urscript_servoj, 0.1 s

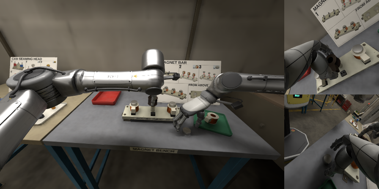R joints 93 103 -83 135 133 -55 -44, 429 -298 37, -1 0 -100, 11 99 0, 82, tips 11 1 134, 26 100 135, 7 99 135, -11 43 71. L joints 102 23 -69 106 67 -90 88, 570 -169 117, 0 0 -100, -96 27 0, 64, tips 12 -10 134, 26 -90 135, 7 -91 135, -11 -46 60. Torso joints 528. Camera 144 -22 394, 86 -18 -48, -20 -98 0
servoj([1.6249, 1.8003, -1.4559, 2.3491, 2.3254, -0.9547, -0.7697]) # right
rq_move(53) # right
set_thumb([0.011, 0.001, 0.134]) # right
set_index([0.026, 0.100, 0.135]) # right
set_middle([0.007, 0.099, 0.135]) # right
set_ring([-0.011, 0.043, 0.071]) # right
servoj([1.7732, 0.4071, -1.1984, 1.8475, 1.1607, -1.5744, 1.5376]) # left
rq_move(97) # left
set_thumb([0.012, -0.010, 0.134]) # left
set_index([0.026, -0.090, 0.135]) # left
set_middle([0.007, -0.091, 0.135]) # left
set_ring([-0.011, -0.046, 0.060]) # left
set_torso([0.528])

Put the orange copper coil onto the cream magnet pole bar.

servoj([1.6714, 1.8730, -1.4011, 2.3145, 2.3434, -1.0145, -0.6417]) # right
rq_move(52) # right
set_thumb([0.010, 0.001, 0.134]) # right
set_index([0.026, 0.100, 0.136]) # right
set_middle([0.007, 0.100, 0.135]) # right
servoj([1.7860, 0.4677, -1.1609, 1.8107, 1.1999, -1.5766, 1.4560]) # left
rq_move(134) # left
set_thumb([0.014, -0.040, 0.129]) # left
set_index([0.025, -0.073, 0.133]) # left
set_middle([0.006, -0.076, 0.132]) # left
